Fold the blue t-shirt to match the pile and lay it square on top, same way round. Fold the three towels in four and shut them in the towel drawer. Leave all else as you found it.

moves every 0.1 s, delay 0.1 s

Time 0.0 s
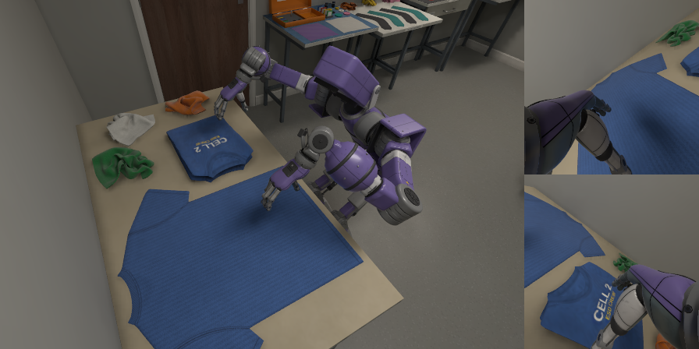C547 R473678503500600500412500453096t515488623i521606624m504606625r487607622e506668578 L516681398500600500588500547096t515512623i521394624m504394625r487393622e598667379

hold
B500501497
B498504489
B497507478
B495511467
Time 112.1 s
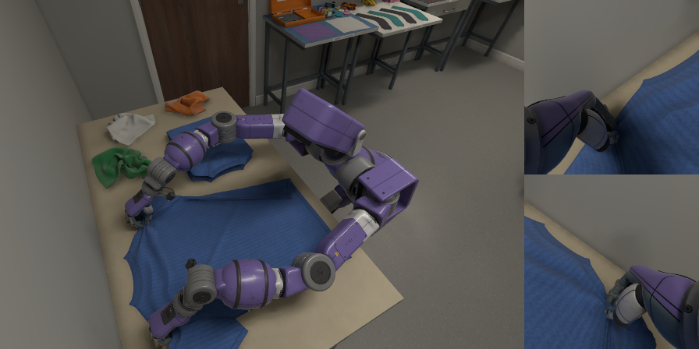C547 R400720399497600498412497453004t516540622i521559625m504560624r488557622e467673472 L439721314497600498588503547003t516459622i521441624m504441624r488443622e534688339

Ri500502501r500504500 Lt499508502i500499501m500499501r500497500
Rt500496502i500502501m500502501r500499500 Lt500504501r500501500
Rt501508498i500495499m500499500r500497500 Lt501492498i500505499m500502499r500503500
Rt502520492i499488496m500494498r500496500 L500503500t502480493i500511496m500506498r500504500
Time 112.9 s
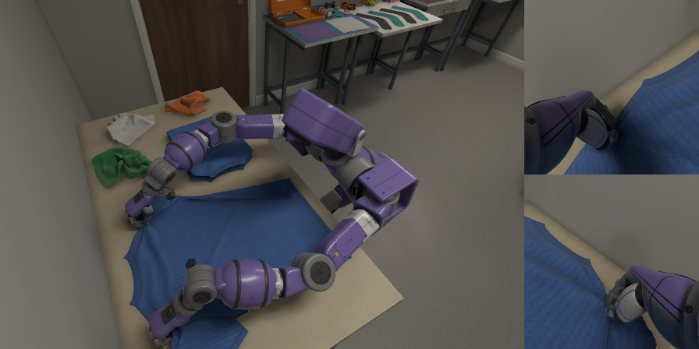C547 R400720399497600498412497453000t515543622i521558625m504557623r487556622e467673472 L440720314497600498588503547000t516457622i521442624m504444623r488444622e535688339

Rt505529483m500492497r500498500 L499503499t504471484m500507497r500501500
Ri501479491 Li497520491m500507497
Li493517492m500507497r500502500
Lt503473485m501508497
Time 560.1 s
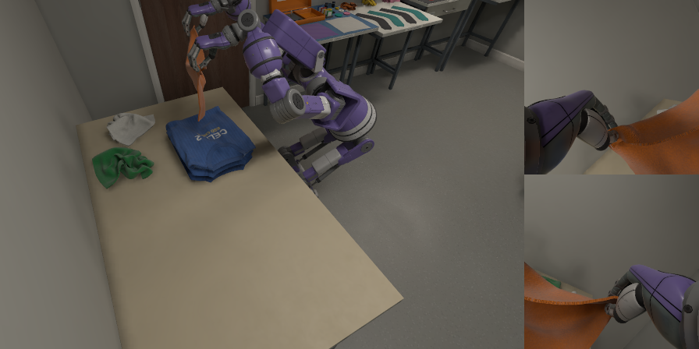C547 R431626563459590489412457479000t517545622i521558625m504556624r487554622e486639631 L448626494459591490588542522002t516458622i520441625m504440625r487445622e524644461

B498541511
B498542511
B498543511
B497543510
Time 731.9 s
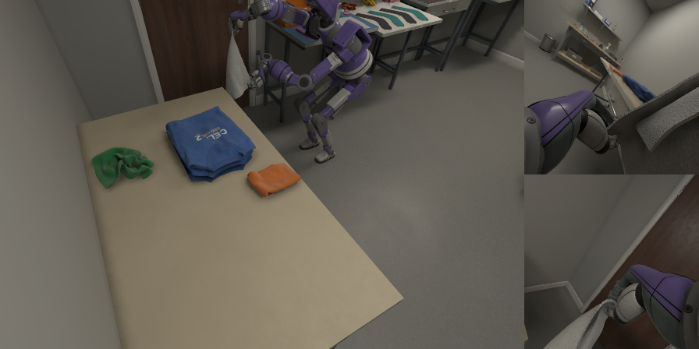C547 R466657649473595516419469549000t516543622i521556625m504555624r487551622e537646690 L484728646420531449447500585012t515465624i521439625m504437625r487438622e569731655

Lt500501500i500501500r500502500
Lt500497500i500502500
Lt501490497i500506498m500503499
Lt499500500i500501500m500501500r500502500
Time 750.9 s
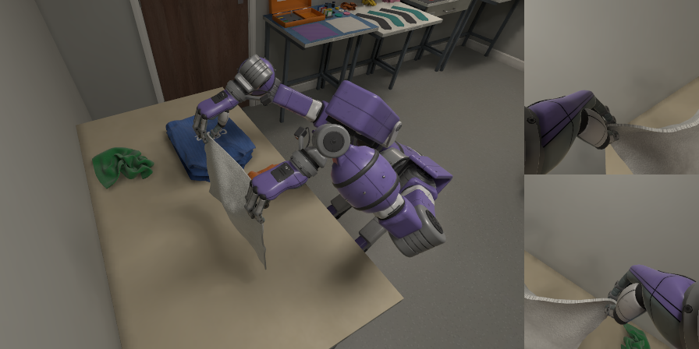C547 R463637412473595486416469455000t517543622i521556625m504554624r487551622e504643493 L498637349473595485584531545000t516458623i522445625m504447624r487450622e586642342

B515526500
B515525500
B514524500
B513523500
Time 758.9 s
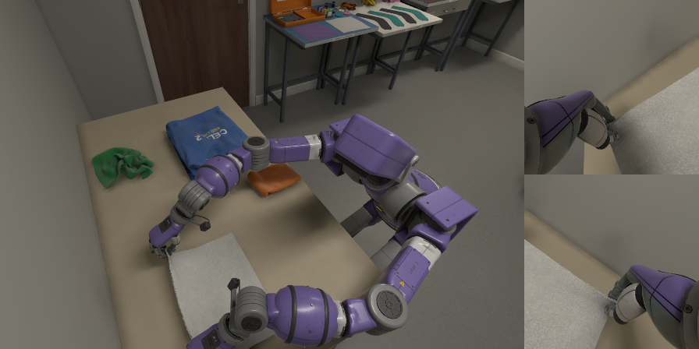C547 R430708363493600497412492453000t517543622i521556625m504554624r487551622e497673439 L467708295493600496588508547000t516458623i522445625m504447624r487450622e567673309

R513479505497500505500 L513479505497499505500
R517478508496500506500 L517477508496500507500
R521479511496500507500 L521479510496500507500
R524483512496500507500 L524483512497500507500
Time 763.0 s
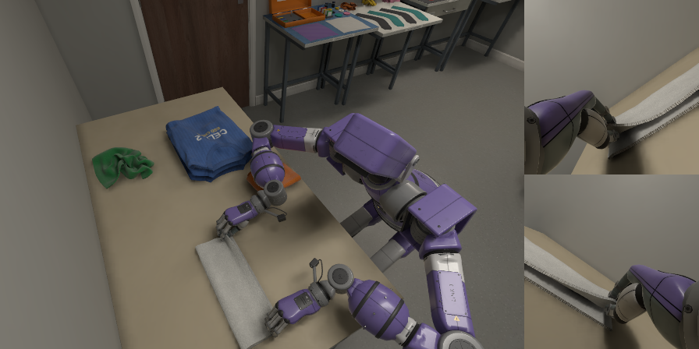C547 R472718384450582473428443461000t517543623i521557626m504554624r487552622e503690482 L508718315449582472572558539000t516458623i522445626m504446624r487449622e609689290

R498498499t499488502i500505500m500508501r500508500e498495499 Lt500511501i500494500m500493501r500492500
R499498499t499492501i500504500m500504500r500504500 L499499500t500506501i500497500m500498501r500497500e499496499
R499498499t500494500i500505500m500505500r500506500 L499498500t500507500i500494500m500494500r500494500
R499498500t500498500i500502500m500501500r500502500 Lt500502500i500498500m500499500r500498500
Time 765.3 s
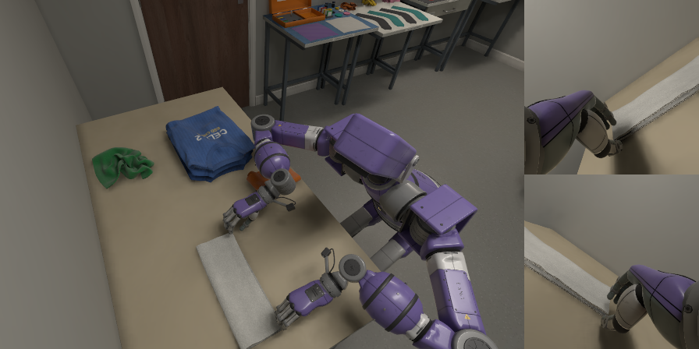C547 R482714390462590479421456457031t515524624i521570625m504570625r487571622e504684485 L519713321462590480579543543030t515476625i521431626m504430625r487430622e613683289

R497470502503500495500m500501500 L500469496503500495500t500502500i500498500m500498500r500498500e499481499
R495469501502500496500t500499500i500501500m500501500 L498469496502500496500t500502500e496484500
R495468499502500497500 L496468495501500496500e495483500
R494469499502500497500t500499500i500501500m500501500r500501500 L496470496501500497500i500499500m500499500r500499500
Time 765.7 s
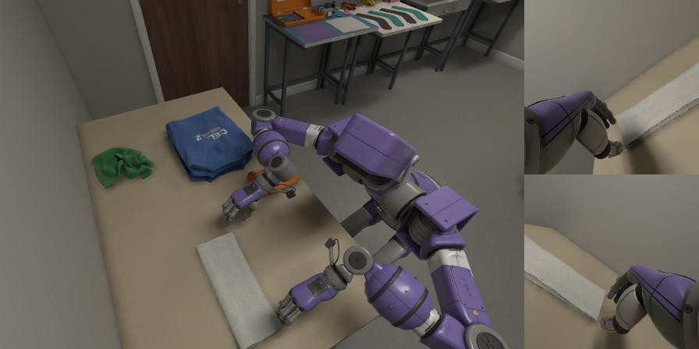C547 R482702391469594484418465455034t515522624i521571625m504572625r487572622e503677484 L521702320469594484583534545034t515478625i521428626m504428625r487428622e612676289

R495475499 L497475496501500498500t500501500
R496482499501500498500 L497482497501500499500
R498491499e500491499 L498490498
R499496500e500496500
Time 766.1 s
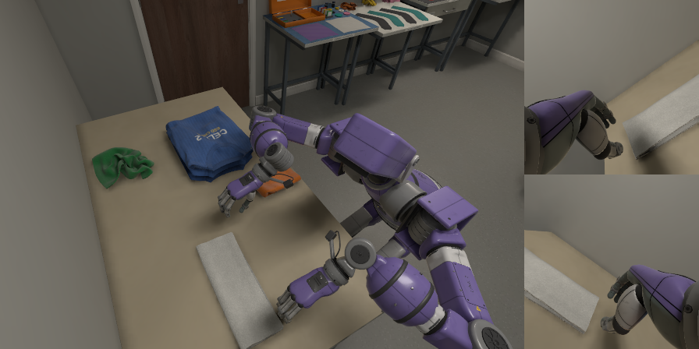C547 R480692391472595485417468455036t515522624i521572625m504573625r487573622e502672482 L520692319473595486584531545036t515479625i521428626m504427625r487427622e610671289

Re500500501
hold
L500500500500500500500
L500500500
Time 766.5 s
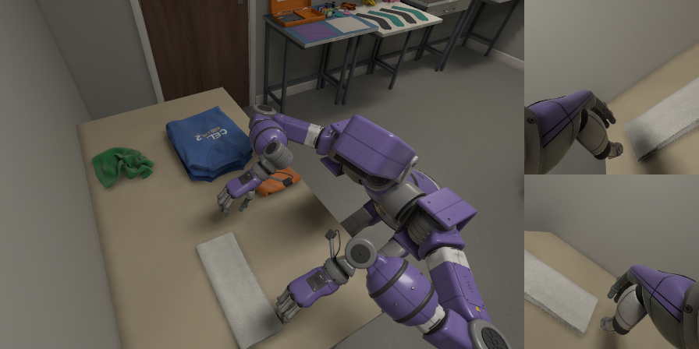C547 R480691391473595486416469455036t514522624i521572625m504573625r487573622e502671482 L519691318473595486584531545036t515479625i521427626m504427626r487427622e610671289

B500499500
B500497500
B500494500
B500492500
B501490500
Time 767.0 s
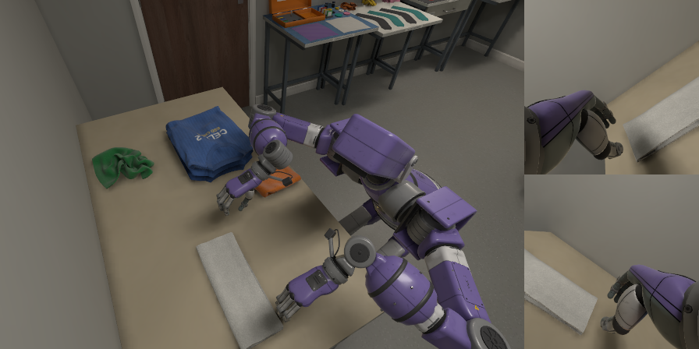C547 R480691392473595486416469455036t514522624i521572625m504573625r487573622e502671483 L519691319473595486584531545036t515479625i521427626m504427626r487427622e609671290

B501488500
B501485500
B501483500
B501481500
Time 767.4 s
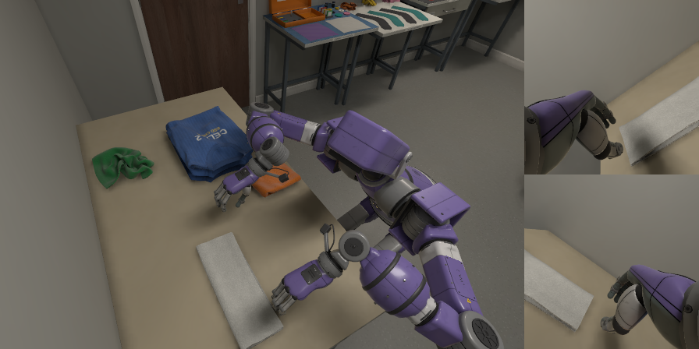C547 R477691396473595486416469455036t514522624i521572625m504573625r487573622e499671487 L516691323473595486584531545036t515479625i521427626m504427626r487427622e607671294

B501479500
B501477500
B501475500
B501473500
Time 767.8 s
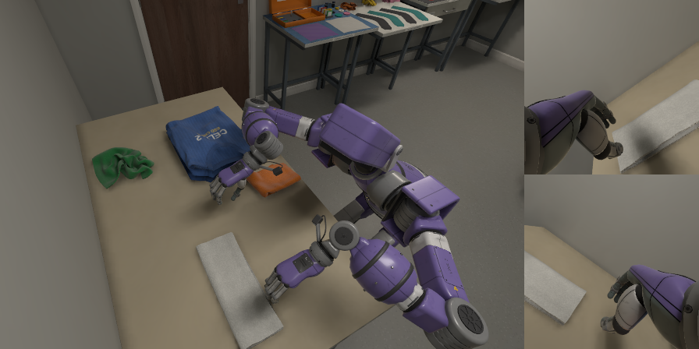C547 R473691403473595486416469455036t514522624i521572625m504573625r487573622e495671494 L512691330473595486584531545036t515479625i521427626m504427626r487427622e602671301

B501472500
B501470500
B501468500
B502467500
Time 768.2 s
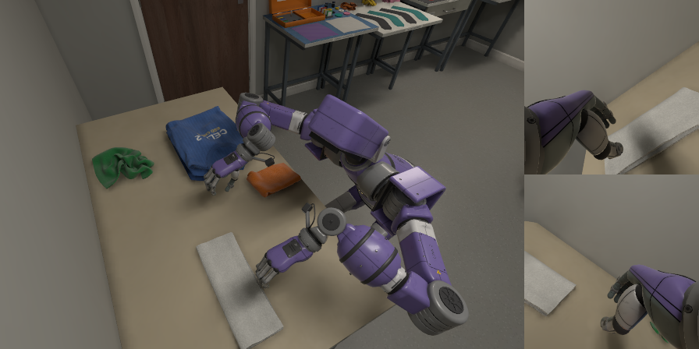C547 R467691413473595486416469455036t515522624i521572625m504573625r487573622e489671504 L506691340473595486584531545036t515479625i521427626m504427626r487427622e597671311

B502465500
B502464500
B502462500
B502461500
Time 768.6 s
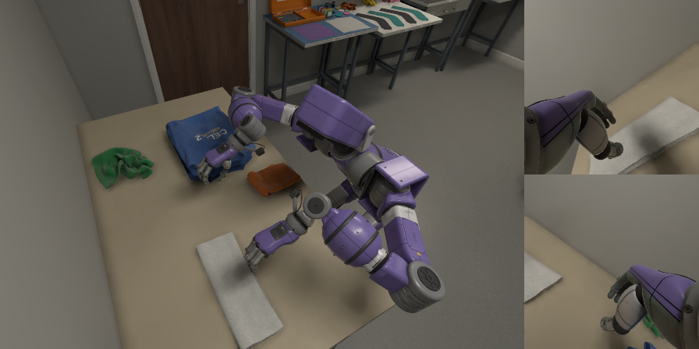C547 R459691425473595486416469455036t514522624i521572625m504573625r487573622e482671516 L498691352473595486584531545036t515479625i521427626m504427626r487427622e589671323

B502461500
B502460500
B502459500
B501459500
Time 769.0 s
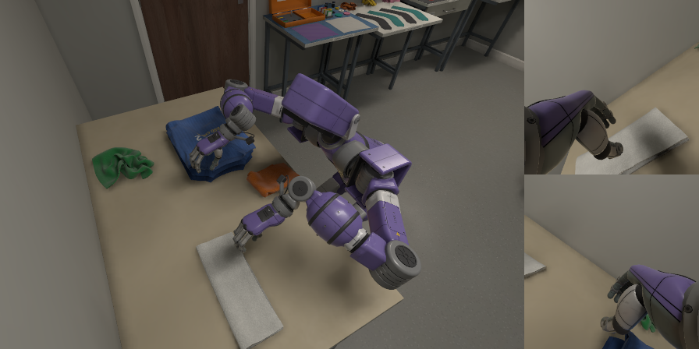C547 R451691439473595486416469455036t514522624i521572625m504573625r487573622e473671530 L490691366473595486584531545036t515479625i521427626m504427626r487427622e581671337

B501458500
B502457500
B503457500
B502457500
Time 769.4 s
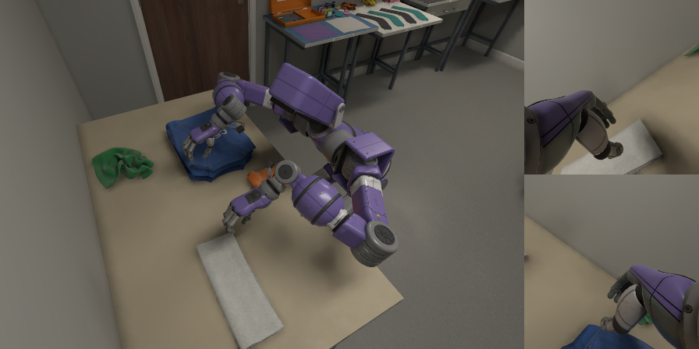C547 R443691452473595486416469455036t514522624i521572625m504573625r487573622e464671545 L482691379473595486584531545036t515479625i521427626m504427626r487427622e572671352

B502457500
B502457500
B502457500
B502458500
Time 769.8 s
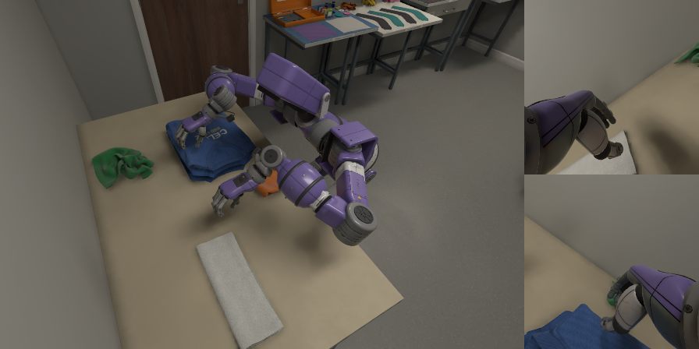C547 R434691467473595486416469455036t514522624i521572625m504573625r487573622e455671560 L473691394473595486584531545036t515479625i521427626m504427626r487427622e563671367

B502459500
B502459500
B502459500
B502460500
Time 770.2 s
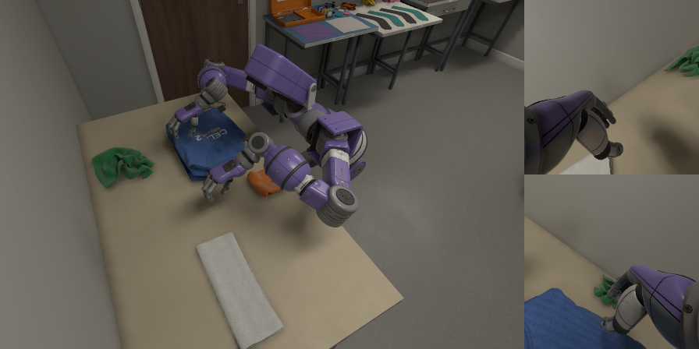C547 R424691484473595486416469455036t514522624i521572625m504573625r487573622e446671575 L463691411473595486584531545036t515479625i521427626m504427626r487427622e554671382

B502462500
B502463501
B501463500
B501464500
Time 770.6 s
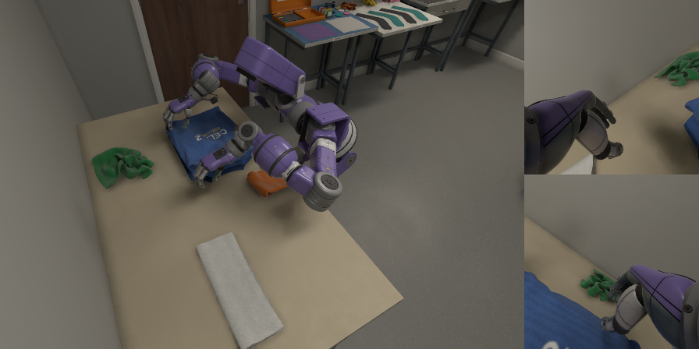C547 R415691497473595486416469455036t514522624i521572625m504573625r487573622e437671588 L454691424473595486584531545036t515479625i521427626m504427626r487427622e545671395

B501466500
B502468500
B502470500
B502471500
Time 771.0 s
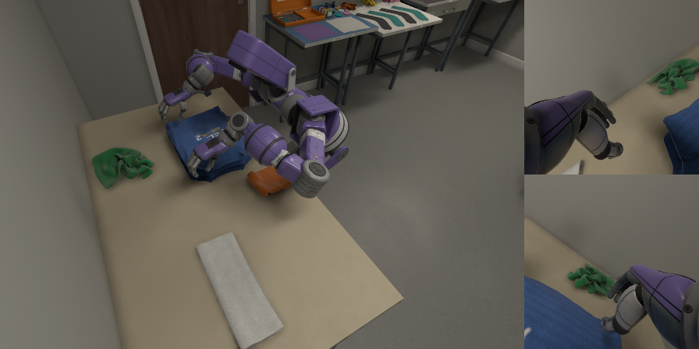C547 R408691509473595486416469455036t514522624i521572625m504573625r487573622e430671600 L447691437473595486584531545036t515479625i521427626m504427626r487427622e538671407

B501472500
B501474500
B501477500
B501479500
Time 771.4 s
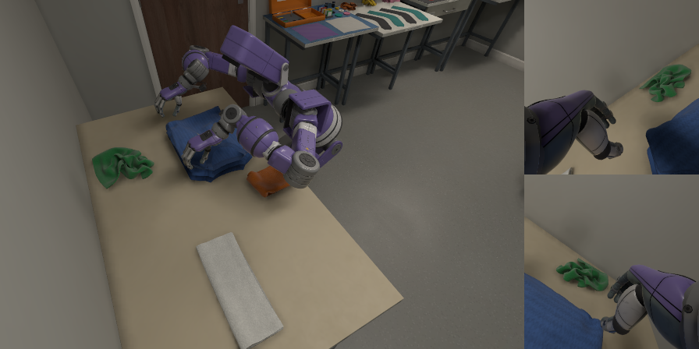C547 R402691519473595486416469455036t514522624i521572625m504573625r487573622e424671610 L441691447473595486584531545036t515479625i521427626m504427626r487427622e532671417

B501481500
B501483500
B501485500
B500487500
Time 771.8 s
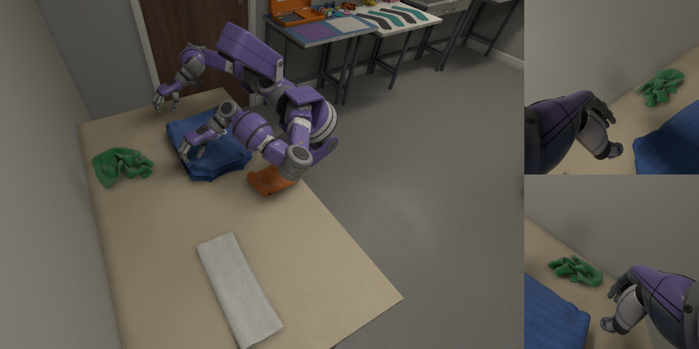C547 R398691526473595486416469455036t514522624i521572625m504573625r487573622e420671617 L437691453473595486584531545036t515479625i521427626m504427626r487427622e528671424

B500489500
B500492500
B501494500
hold
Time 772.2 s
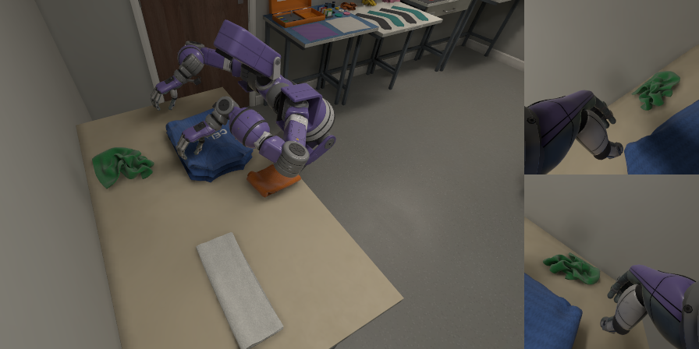C547 R396691530473595486416469455036t514522624i521572625m504573625r487573622e418671621 L435691457473595486584531545036t515479625i521427626m504427626r487427622e525671428

hold
hold
hold
hold
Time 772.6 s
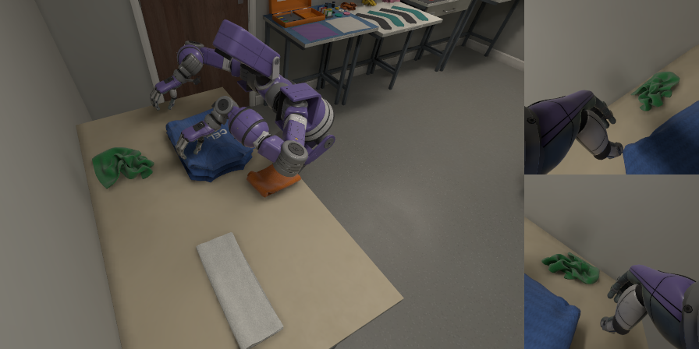C547 R395691530473595486416469455036t514522624i521572625m504573625r487573622e417671622 L434691458473595486584531545036t515479625i521427626m504427626r487427622e525671428

R499500501 L499500501
R496500503500498500500 L496499503
R492500507500495499500 L491499507500500501500
R486501512501492499500 L484499512499500501500
